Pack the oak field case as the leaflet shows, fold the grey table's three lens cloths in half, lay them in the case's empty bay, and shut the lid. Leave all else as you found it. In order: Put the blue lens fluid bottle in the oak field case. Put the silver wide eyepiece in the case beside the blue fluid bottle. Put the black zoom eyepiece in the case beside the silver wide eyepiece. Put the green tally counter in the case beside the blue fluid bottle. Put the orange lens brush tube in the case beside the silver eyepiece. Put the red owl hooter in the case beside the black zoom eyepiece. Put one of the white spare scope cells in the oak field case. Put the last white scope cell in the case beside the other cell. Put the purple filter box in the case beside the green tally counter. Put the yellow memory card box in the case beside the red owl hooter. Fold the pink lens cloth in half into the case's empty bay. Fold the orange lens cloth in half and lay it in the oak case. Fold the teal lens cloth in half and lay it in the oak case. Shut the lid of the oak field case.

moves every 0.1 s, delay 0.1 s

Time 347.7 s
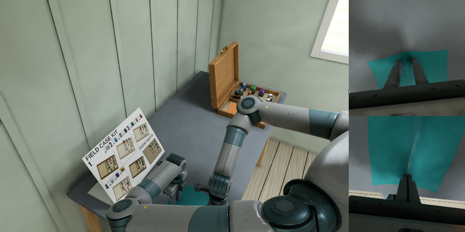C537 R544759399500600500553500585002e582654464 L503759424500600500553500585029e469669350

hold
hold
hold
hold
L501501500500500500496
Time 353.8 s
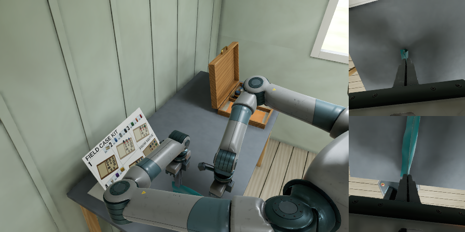C537 R548736406500600500552500586002e588636473 L507736432500600499552501585002e467658358

R511515519 L510515518
R510516518 L510516518
R510517518 L510517517
R509517517 L510517517501499501500
R509518517 L509517516e511509516
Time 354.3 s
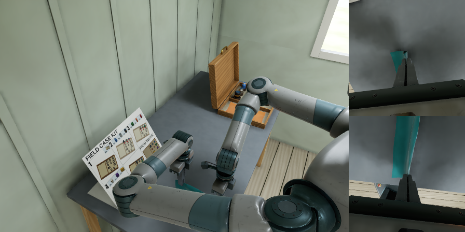C537 R552743414500600500552500586002e594639478 L510743439500600499552501585002e472662365

R509518517 L509518516e512509517
R509519516500499500500 L508519515e512509516
R509519515 L508519515
R508518514 L507517514
R507516514 L507515512
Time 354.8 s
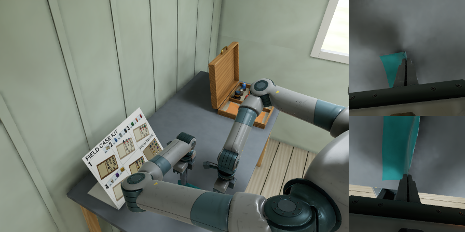C537 R555751421500600500551500586002e599644481 L513751446500600499552501586002e476666372

R506513511 L506513510
R505511508 L505511508
R504507506 L504508506501499500500
R503505504 L503505504
hold
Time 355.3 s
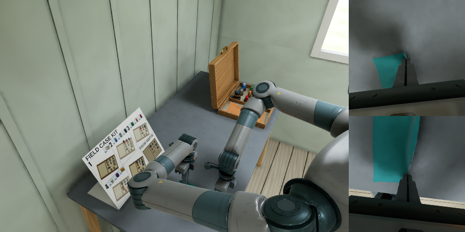C537 R557756426500600500551500586002e602647483 L516757450500600499552501586002e480670376

L501500501500500500500
L501499500
hold
hold
hold
hold
